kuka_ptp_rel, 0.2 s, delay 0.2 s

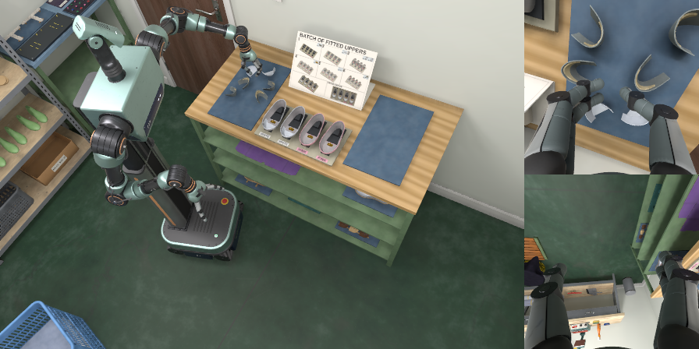R joints -21 9 140 7 -97 -67, 362 -253 201, 37 0 -93, 26 96 10, 126, tips 0 -75 146, 12 74 147, -12 74 147. L joints -23 68 83 81 -58 -20, 362 571 103, 15 -13 -98, -98 13 -16, 22, tips 0 20 145, 12 -18 147, -12 -19 147. Torso joints 910. Base. Camera 917 -906 1726, -21 46 -86, 97 18 -14

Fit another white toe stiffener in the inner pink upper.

R: PTP_REL {A1 -0.03, A2 0.12, A3 0.02, A4 0.09, A5 0.03, A6 0.10}
L: PTP_REL {A1 -0.93, A2 -0.64, A3 -6.93, A4 7.08, A5 0.14, A6 -18.18}
L: GRIP(21.9)
